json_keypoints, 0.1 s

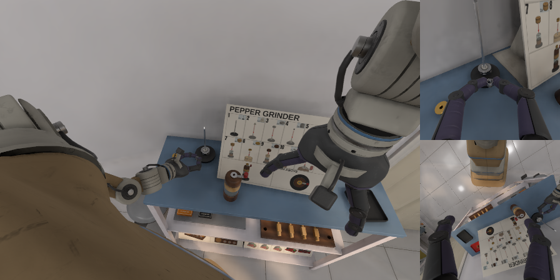R 282 30 406, 0 0 -100, 0 100 0, 126, tips 0 -74 146, 0 74 147. L 385 398 68, 89 3 -46, 3 -100 0, 7, tips 0 12 145, 0 -12 146. Base. Head 41 49. Camera 73 54 713, 49 43 -76, 66 -75 0
{"right": {"points": [282.6, 30.0, 526.0, 282.3, -43.3, 406.1, 282.4, 102.8, 405.8], "thumb": [0.0, -74.4, 146.1], "index": [0.0, 73.6, 146.7]}, "left": {"points": [278.7, 394.7, 122.8, 385.8, 384.7, 67.7, 384.8, 412.2, 67.8], "thumb": [0.0, 12.3, 145.3], "index": [0.0, -11.8, 146.0]}, "base": [0.0, 0.0, 0.000], "head": [0.718, 0.856]}

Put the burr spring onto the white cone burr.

{"right": {"points": [282.7, 30.1, 526.0, 282.5, -43.3, 406.2, 282.5, 102.8, 405.8]}, "left": {"points": [288.7, 401.0, 172.3, 395.4, 391.9, 117.2, 395.2, 411.9, 117.2], "thumb": [0.0, 3.3, 141.4], "index": [0.0, 1.0, 140.1]}, "base": [-0.1, 0.1, 0.000]}
